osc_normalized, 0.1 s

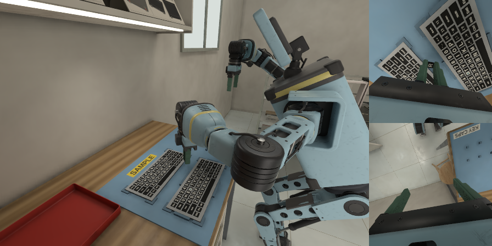R 425 -81 250, 0 0 -100, 0 100 0, 110. L 438 412 45, 0 0 -100, -70 71 0, 15. Base. Camera 145 928 462, 47 -79 -40, -86 -51 1

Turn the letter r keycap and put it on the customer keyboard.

[0.000, 0.000, 0.000, 0.000, 0.000, 0.000, -1.00, -0.102, 0.133, -0.017, 0.005, 0.002, 0.292, 0.75, 0.000, 0.000, 0.000]
